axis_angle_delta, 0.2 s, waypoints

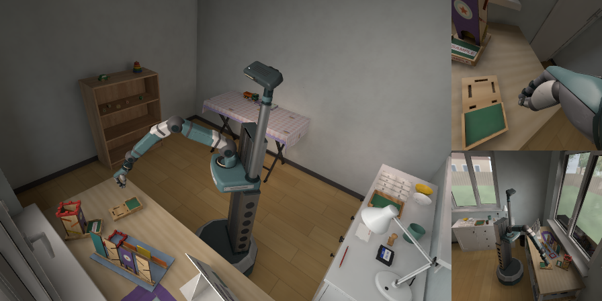R 713 -77 143, -13 18 -97, 92 -35 -19, 0, tips 15 41 124, 21 51 126, 4 50 125. Base. Camera 412 1201 1284, -23 -79 -56, -97 22 8

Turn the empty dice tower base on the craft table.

position: -1.8 -1.6 -5.5; rotation: 0.20 0.65 -0.74 2.6; thumb: 0.1 0.3 -0.1; index: 0.0 -0.4 -0.1; middle: 0.0 0.0 0.0
